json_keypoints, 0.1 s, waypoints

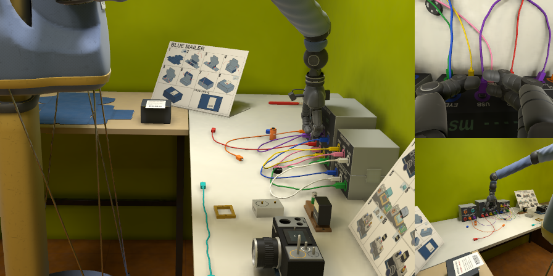R 826 -241 92, 9 8 -99, 16 98 9, 6, tips 0 -18 159, 15 7 160, -15 15 160. Base. Camera 90 -1874 640, 21 93 -31, 98 -22 3
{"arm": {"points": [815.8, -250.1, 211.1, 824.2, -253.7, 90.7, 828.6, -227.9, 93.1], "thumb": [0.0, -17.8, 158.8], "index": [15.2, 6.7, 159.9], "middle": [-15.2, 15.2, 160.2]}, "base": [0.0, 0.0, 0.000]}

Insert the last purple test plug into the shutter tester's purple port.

{"arm": {"points": [822.2, -251.8, 210.7, 831.5, -252.5, 90.6, 834.7, -232.9, 92.4], "thumb": [0.0, -1.8, 149.8], "index": [15.2, -6.2, 152.9], "middle": [-15.2, 1.1, 153.3]}, "base": [0.1, 0.0, 0.000]}
